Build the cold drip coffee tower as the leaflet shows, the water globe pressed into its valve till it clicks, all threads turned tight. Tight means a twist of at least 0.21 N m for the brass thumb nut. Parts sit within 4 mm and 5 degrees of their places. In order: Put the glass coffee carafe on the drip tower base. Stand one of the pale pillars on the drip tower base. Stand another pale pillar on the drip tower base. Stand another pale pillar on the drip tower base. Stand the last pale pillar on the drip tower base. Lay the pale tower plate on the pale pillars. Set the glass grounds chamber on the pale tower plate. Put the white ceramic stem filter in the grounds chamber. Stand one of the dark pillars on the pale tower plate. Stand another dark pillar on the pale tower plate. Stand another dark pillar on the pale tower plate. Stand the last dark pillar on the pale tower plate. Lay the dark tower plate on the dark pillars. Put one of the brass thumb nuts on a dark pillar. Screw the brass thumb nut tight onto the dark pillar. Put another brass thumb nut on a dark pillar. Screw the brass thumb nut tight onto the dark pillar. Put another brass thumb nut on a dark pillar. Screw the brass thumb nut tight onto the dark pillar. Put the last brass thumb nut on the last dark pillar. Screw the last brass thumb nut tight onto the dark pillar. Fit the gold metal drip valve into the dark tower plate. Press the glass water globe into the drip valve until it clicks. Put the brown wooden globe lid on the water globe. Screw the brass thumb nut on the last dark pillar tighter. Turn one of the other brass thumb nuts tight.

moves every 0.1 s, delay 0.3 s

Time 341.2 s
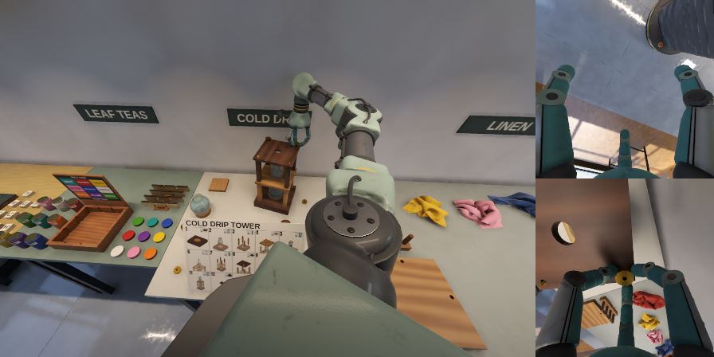C543 R535612421501600500583500555026t500479646i520508645m484514646e563557356 L413583122500600500555500583142t500582647i571459647m429459647e381526183 E443543

Rm496499500
Ri500502501
R500496499
R500492499
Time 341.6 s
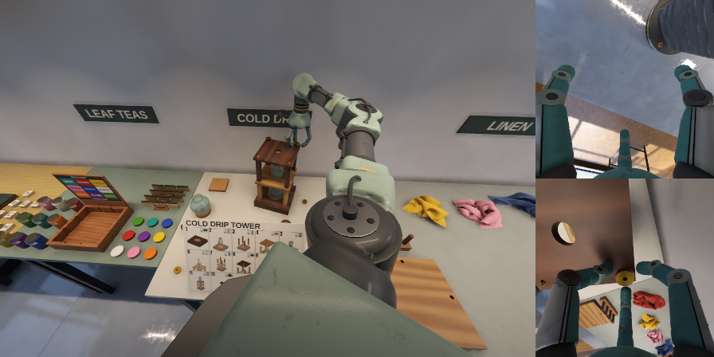C543 R535612421501600500584500555041t500472646i526513646m476515647e563557356 L413583122500600500555500583142t500582647i571459647m429459647e381526183 E443543

R500484498
R501476498
R497465495499496498500
R490453491497490495500e480487508 Le500501502
R485452489496478493500
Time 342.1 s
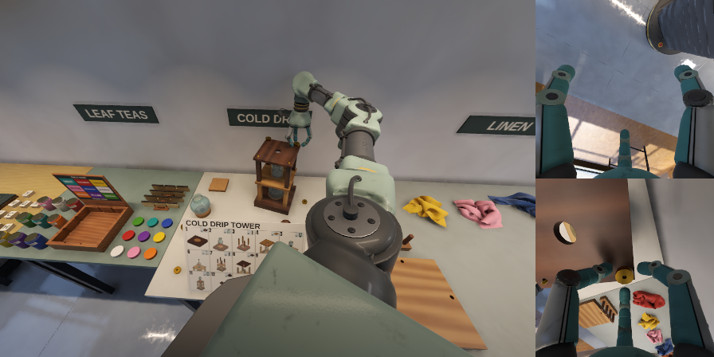C543 R535611421501600500583500555042t500472646i525514647m475515646e563557356 L413583122500600500555500583142t500582647i571459647m429459647e381526183 E443543

R484463489497466494500
R486478491498456496500
R488491491499451498500
R489497492499449498500
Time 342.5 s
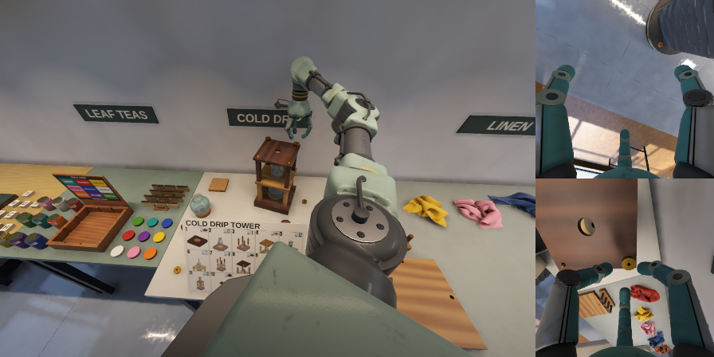C543 R533598419504600498578498563042t500472646i525514647m475515646e559554358 L412583122500600500555500583142t500582647i571459647m429459647e381526183 E443543

R489501492499449499500
R489502492498453499500
R490503493498459499500
R493502494499469499500
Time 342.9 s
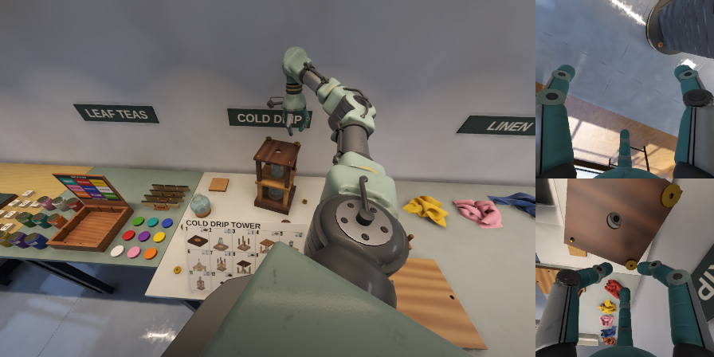C543 R529593417509600500536497593042t500472646i525514647m475515646e558553358 L413583122500600500555500583142t500582647i571459647m429459647e382526183 E443543

R496501496
R499499497500492500500
R500499498
hold
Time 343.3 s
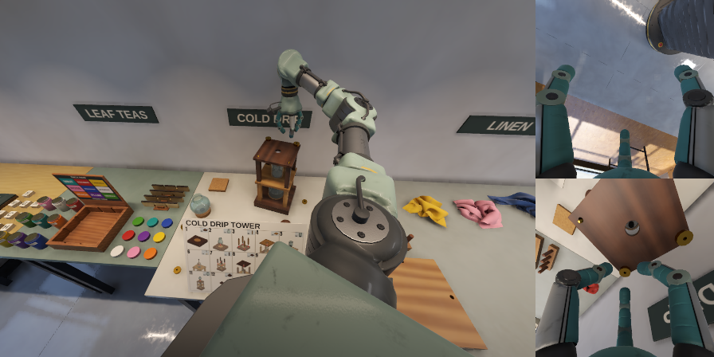C543 R525594415510599502489499599042t500472646i525514647m475515646e559554358 L413583122500600500555500583142t500582647i571459647m429459647e382526183 E443543

hold
hold
B501506504
B504518511
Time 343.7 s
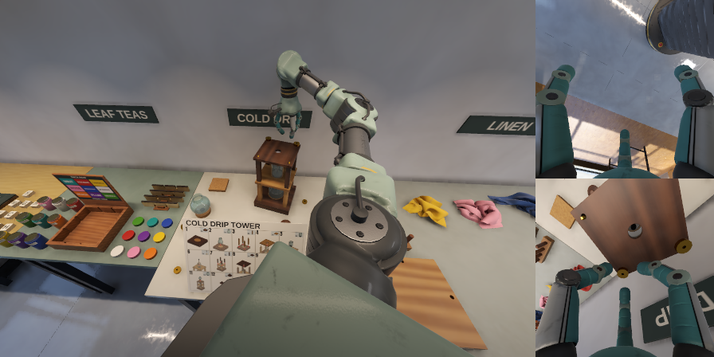C543 R525595415510599503482499598042t500472646i525514647m475515646e559554358 L413583122500600500555500583142t500582647i571459647m429459647e382526183 E443543

B507530518
B509541524
B510551530
B511558534
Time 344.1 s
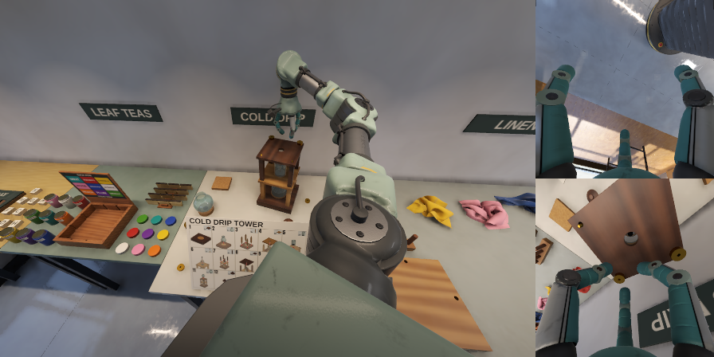C543 R524596414509600502482499598042t500472646i525514647m475515646e559554356 L412582121500600499555501583142t500582647i571459647m429459647e380526183 E443543

B511561536
B511561537
B511559536
B511554533
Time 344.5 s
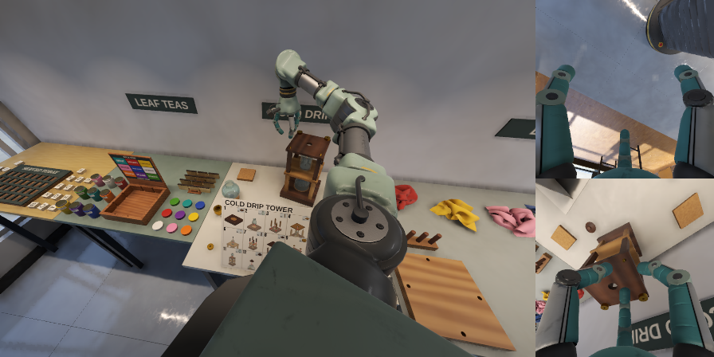C543 R524594414510599503482499598042t500472646i525514647m475515646e564554359 L412584121501600500555500583142t500582647i571459647m429459647e384527186 E443543

B509547528
B508538523
B506527516
B503515509
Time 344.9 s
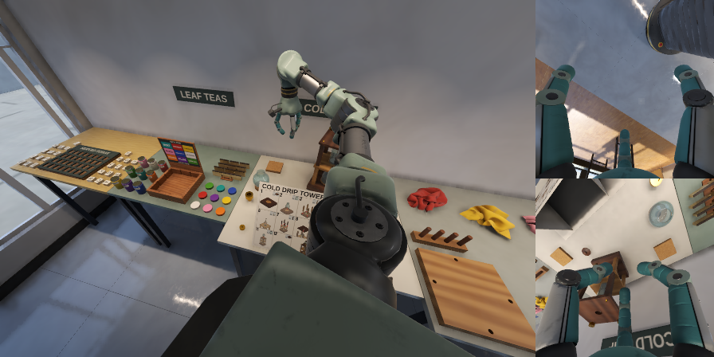C543 R526594415510599503482499598042t500472646i525514647m475515646e564555360 L413584122500600500555500583142t500582647i571459647m429459647e384526187 E443543

hold
hold
hold
hold
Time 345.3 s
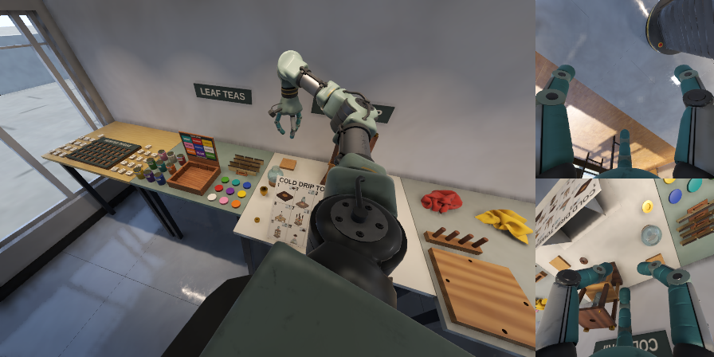C543 R526594416510599504482498598042t500472646i525514647m475515646e562555360 L414584122501600500555499583142t500582647i571459647m429459647e384526186 E443543

hold
hold
hold
hold
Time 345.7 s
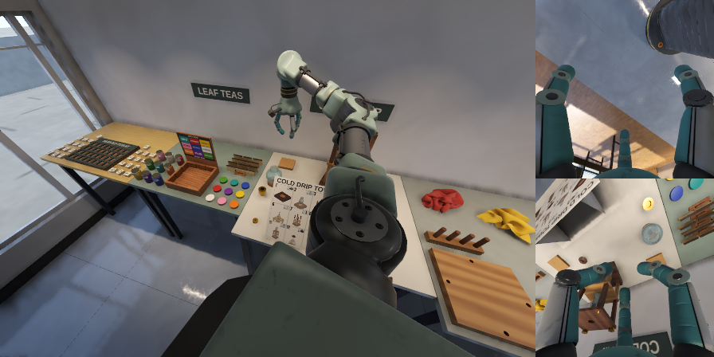C543 R525595415510600503482499598042t500472646i525514647m475515646e558554357 L412583121500600499555501583142t500582647i571459647m429459647e380526182 E443543

R503499500
hold
hold
hold
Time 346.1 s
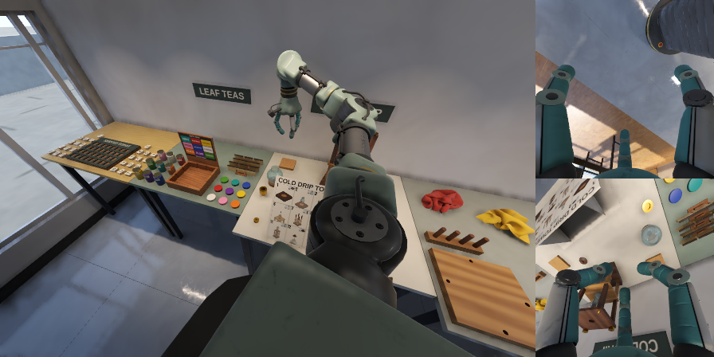C543 R525595415510599503482499598042t500472646i525514647m475515646e560555358 L413583122500600500555500583142t500582647i571459647m429459647e382526184 E443543

hold
R494512492498497495500
R488527486495491491500
R482542482493479489500
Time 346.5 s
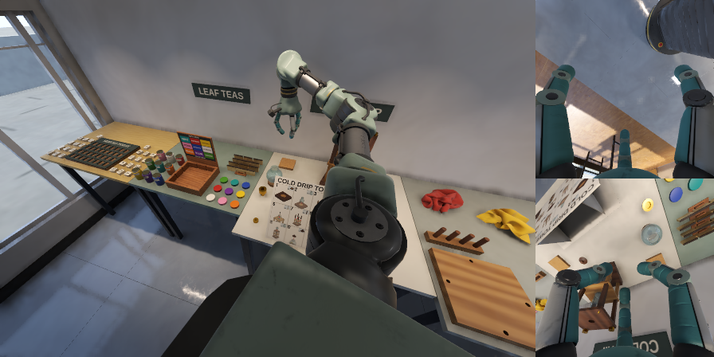C543 R525595415510599503482499598042t500472646i525514647m475515646e559554358 L413583122500600500555500583142t500582647i571459647m429459647e381526183 E443543

R478547482491467491500
R477548483490457494500
R477545484489451496500
R478542485488448499500
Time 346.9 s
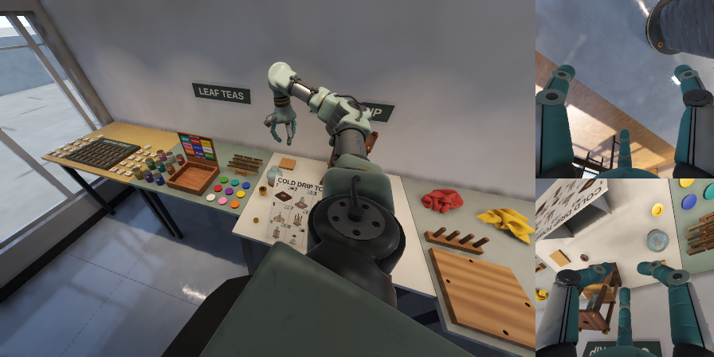C543 R521604412519598500469506595042t500472646i525514647m475515646e557556359 L413583122500600500555500583142t500582647i571459647m429459647e382526183 E443543

R478539486488447500500
R480538487489446501500
R480537488489446502500
R481536488490446502500
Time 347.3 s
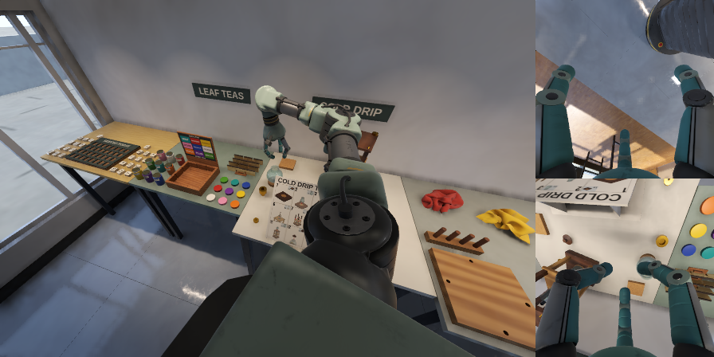C543 R514619407523597499426519564042t500472646i525514647m475515646e553562359 L413583122500600500555500583142t500582647i571459647m429459647e382526183 E443543

R482535489490446502500
R482534488491446502500
R483533488491446503500
R483533487492446503500
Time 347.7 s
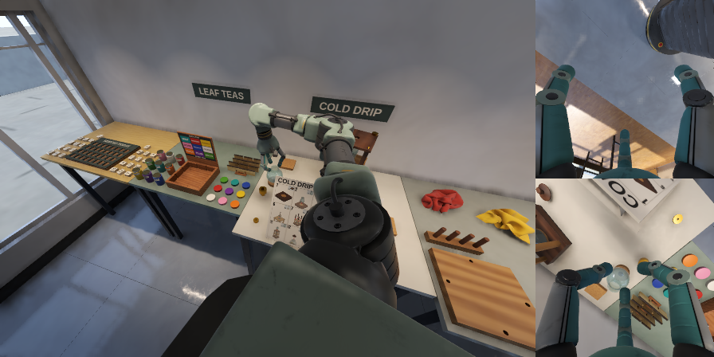C543 R507631403522598501403522509042t500472646i525514647m475515646e550568360 L413583122500600500555500583142t500582647i571459647m429459647e382526183 E443543

R484532487493446503500
R485532486494445502500
R485531486494445502500
R485531485494445502500
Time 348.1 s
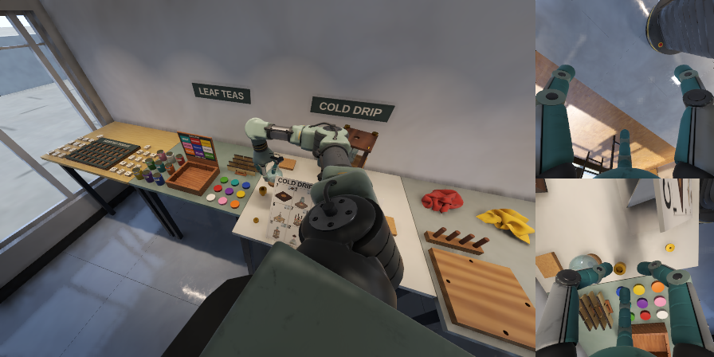C543 R501643400518598503415517450042t500472646i525514647m475515646e549574359 L413583122500600500555500583142t500582647i571459647m429459647e382526183 E443543

R485531484494446502500
R486531483495446502500
R487531482496445502500
R488530480496445502500
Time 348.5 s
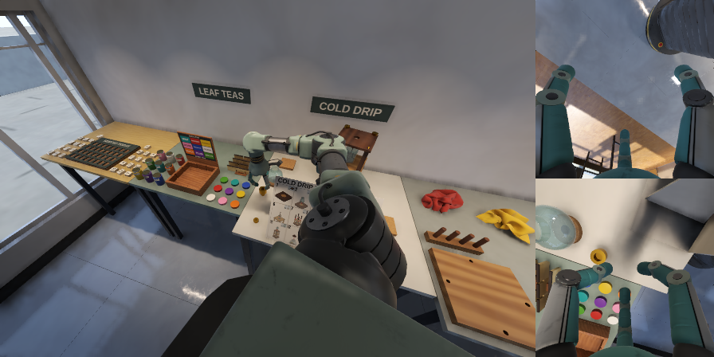C543 R496654396513599505460510409042t500472646i525514647m475515646e548580358 L413583122500600500555500583142t500582647i571459647m429459647e382526183 E443543

R489530478496445502500
R489531475496445502500
R490531473497446502500
R492532469497446502500
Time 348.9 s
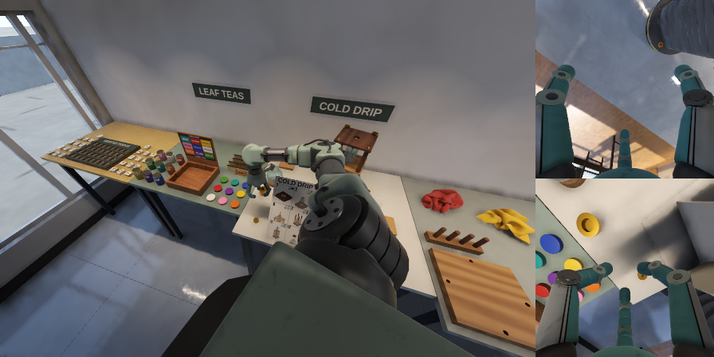C543 R492664390507600506519505402042t500472646i525514647m475515646e548585356 L413583122500600500555500583142t500582647i571459647m429459647e382526183 E443543

R494531466496447502500
R497529465495455501500
R500524467495465501500
R501516477496478500500
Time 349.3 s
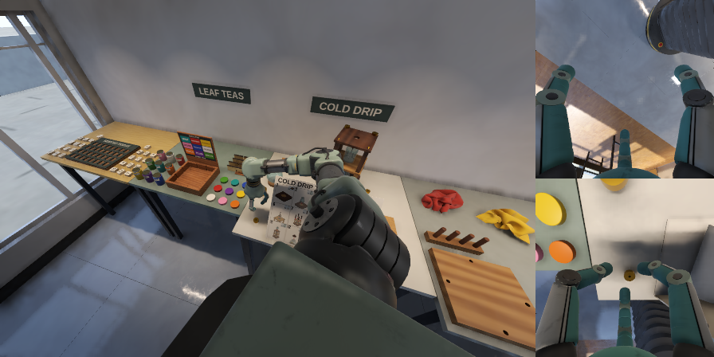C543 R488675381502600505572502430042t500472646i525514647m475515646e548591354 L413583122500600500555500583142t500582647i571459647m429459647e382526183 E443543

R501508487
hold
hold
hold
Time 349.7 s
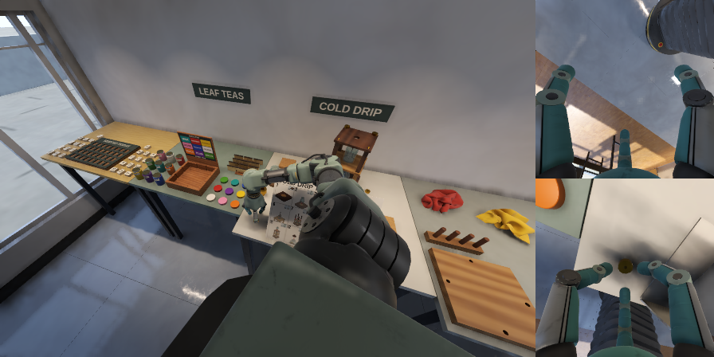C543 R487683372500600500592500462042t500472646i525514647m475515646e549595352 L413583122500600500555500583142t500582647i571459647m429459647e382526183 E443543

hold
hold
R501499500
hold
hold
R501499500
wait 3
R502508500
R502517500501500501500
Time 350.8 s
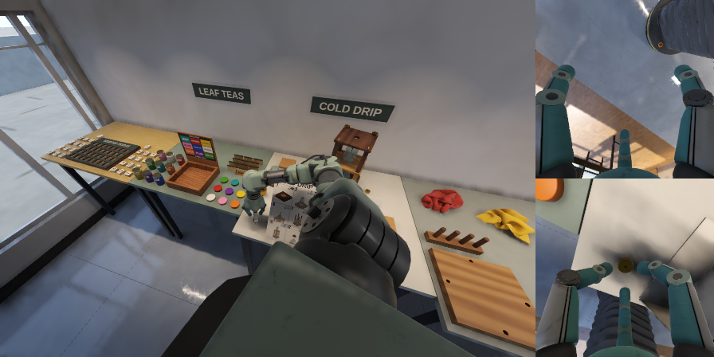C543 R487683372500600499593500463042t500472646i525514647m475515646e549595352 L413583122500600500555500583142t500582647i571459647m429459647e382526183 E443543

R502521499
R501518499
R501513499
R501509499
R501505500
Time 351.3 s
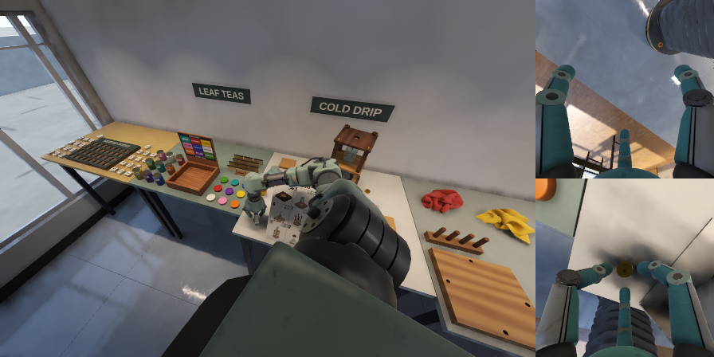C543 R488688372500600500593500463042t500472646i525514647m475515646e548598351 L413583122500600500555500583142t500582647i571459647m429459647e382526183 E443543

hold
hold
R500499499t500504500i496498500m503498500
Rt500505500i495498500m504498500
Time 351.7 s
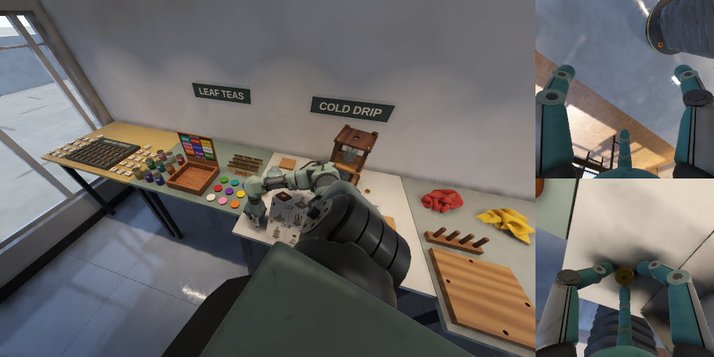C543 R488692372500600500593501463042t500472646i525514647m475515646e547600350 L413583122500600500555500583142t500582647i571459647m429459647e382526183 E443543

Ri495498500
Rt500505500i495497500m504498500
Rt500505500i496497500m504498500
Rt500505500i495497500m504498500
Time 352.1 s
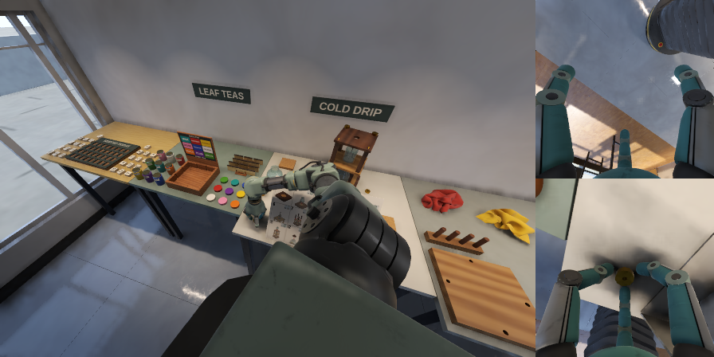C543 R488692372499600500593501463037t500474646i523513647m477514646e547600350 L413583122500600500555500583142t500582647i571459647m429459647e382526183 E443543

Rt500505500i495497500m504497500
Rt500505500i495497500m504497500
Rt500501499i498499498m501499499
Rt500504497i494496496m506497497
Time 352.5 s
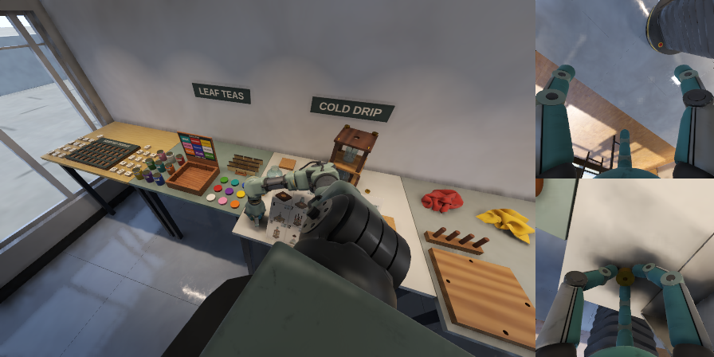C543 R488692372499600500593501463026t500480647i518510647m481511646e547600350 L413583122500600500555500583142t500582647i571459647m429459647e382526183 E443543

Rt500507496i490494494m510494495
Rt500508496
Ri490495495
hold
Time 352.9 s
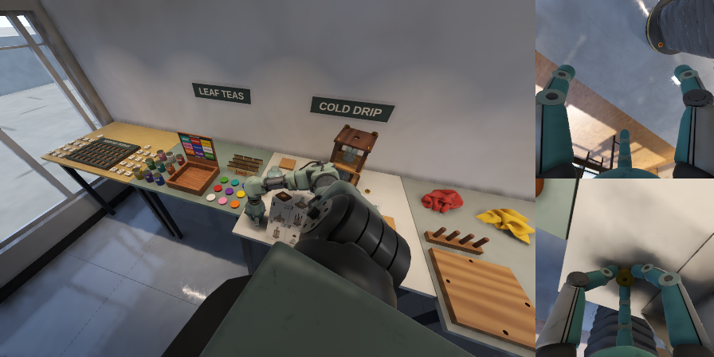C543 R488692372499600500593501463023t500481647i517510647m482511646e547600350 L413583122500600500555500583142t500582647i571459647m429459647e382526183 E443543

Rt500507497
Ri490495496
hold
hold
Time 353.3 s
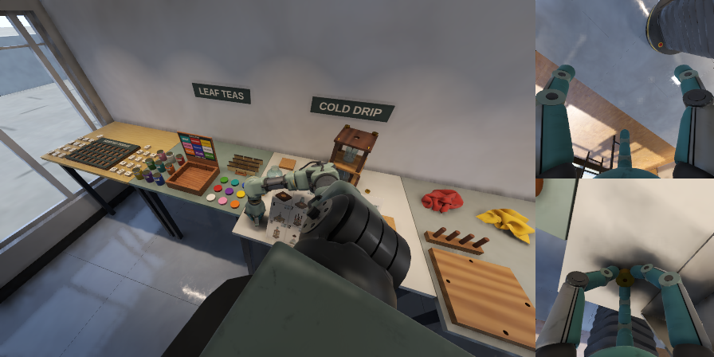C543 R488692372499600500593501463022t500482646i516509646m482510646e547600350 L413583122500600500555500583142t500582647i571459647m429459647e382526183 E443543

R501495499
R501491499
R501485500
R500477500
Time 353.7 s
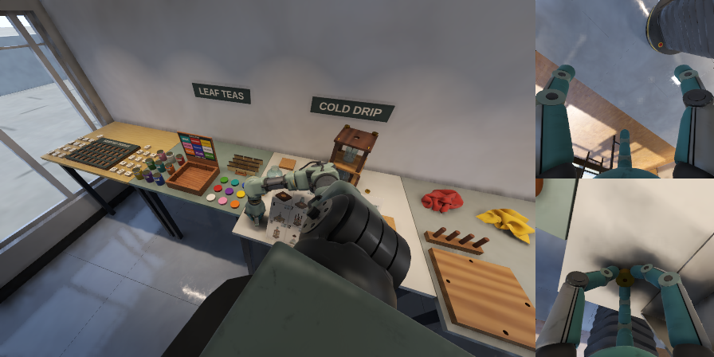C543 R488692372499600500593501463022t500482646i516509646m482510646e547600350 L413583122500600500555500583142t500582647i571459647m429459647e382526183 E443543

R501458500
R501438500499500499500
R503424501
R504418503498500499500i490495495m511494495
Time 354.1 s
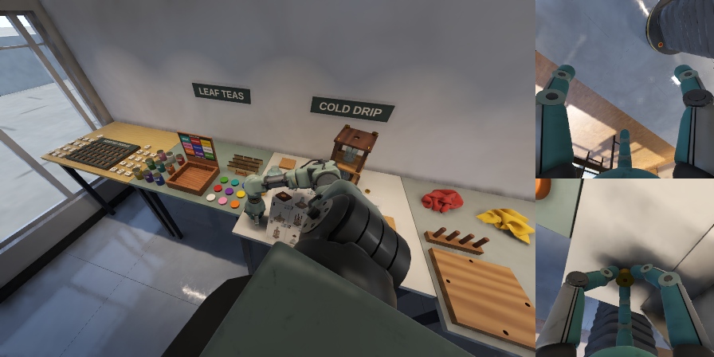C543 R488688372499600500593501463022t500482646i516509646m482510646e548598351 L413583122500600500555500583142t500582647i571459647m429459647e382526183 E443543

R507417505497499498500
R508417507496499497500
R511417509495499497500
R513418511495499497500
